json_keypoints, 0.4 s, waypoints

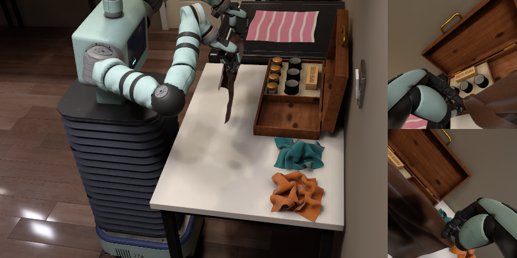R 448 -109 287, 0 0 -100, 100 2 0, 0, tips 11 45 99, 18 36 101, 3 49 107. L 446 104 290, 0 0 -100, -89 -46 0, 0, tips 13 -36 103, 18 -47 105, 2 -45 104. Base. Camera 714 -1374 1087, -24 74 -62, 97 23 -10
{"right": {"points": [448.0, -109.1, 407.4, 438.1, -109.6, 287.4, 458.1, -109.2, 287.4], "thumb": [11.5, 44.9, 99.4], "index": [17.8, 36.3, 101.0], "middle": [3.4, 48.7, 106.5]}, "left": {"points": [446.2, 104.6, 409.9, 437.5, 99.6, 289.9, 455.2, 108.9, 289.9], "thumb": [12.8, -36.0, 102.7], "index": [18.4, -46.7, 105.3], "middle": [2.5, -45.4, 104.1]}, "base": [0.0, 0.0, 0.000]}

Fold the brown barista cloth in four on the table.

{"right": {"points": [449.9, -106.9, 407.1, 439.6, -107.0, 287.1, 459.6, -107.2, 287.0], "thumb": [16.0, 60.1, 90.1], "index": [15.9, 28.1, 96.1], "middle": [4.0, 35.7, 99.7]}, "left": {"points": [447.1, 107.4, 409.4, 439.7, 101.4, 289.4, 454.6, 114.7, 289.4], "thumb": [16.7, -60.6, 89.6], "index": [15.9, -27.6, 95.9], "middle": [3.5, -36.4, 100.1]}, "base": [0.1, 1.1, 0.000]}
